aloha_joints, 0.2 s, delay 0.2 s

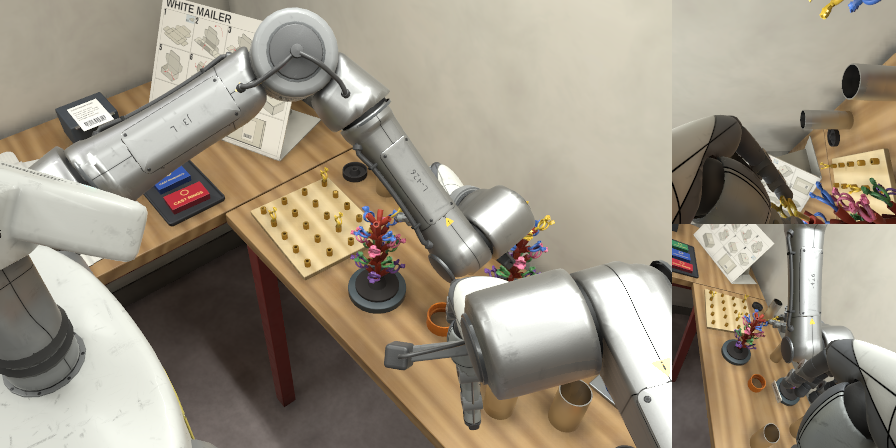R joints 81 95 -49 133 -71 64 -161, 388 -198 389, 0 0 -100, 71 70 0, 104, tips 9 -10 133, 25 112 135, 7 113 135, -11 113 131. L joints 114 18 -121 92 96 -104 104, 623 123 229, -37 67 -64, -81 -57 -13, 6, tips 16 -35 134, 17 -67 136, 7 -49 69, -11 -45 62. Torso joints 721. Base. Camera 69 -405 960, 43 56 -71, 77 -64 -3
[1.988, 0.306, -2.112, 1.604, 1.669, -1.820, 1.807, 0.06, 0.016, -0.035, 0.134, 0.017, -0.067, 0.136, 0.007, -0.049, 0.069, -0.011, -0.045, 0.062, 1.408, 1.667, -0.852, 2.329, -1.240, 1.114, -2.810, 1.00, 0.009, -0.010, 0.133, 0.025, 0.112, 0.135, 0.007, 0.113, 0.135, -0.011, 0.113, 0.131, 0.721, 0.000, 0.000, 0.000]

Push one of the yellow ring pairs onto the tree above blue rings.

[1.981, 0.307, -2.119, 1.619, 1.664, -1.818, 1.827, 0.00, 0.017, -0.042, 0.132, 0.017, -0.061, 0.133, 0.007, -0.049, 0.069, -0.012, -0.045, 0.062, 1.407, 1.667, -0.852, 2.329, -1.240, 1.114, -2.810, 1.00, 0.009, -0.010, 0.133, 0.025, 0.112, 0.135, 0.007, 0.113, 0.135, -0.011, 0.113, 0.131, 0.721, 0.000, 0.000, 0.000]
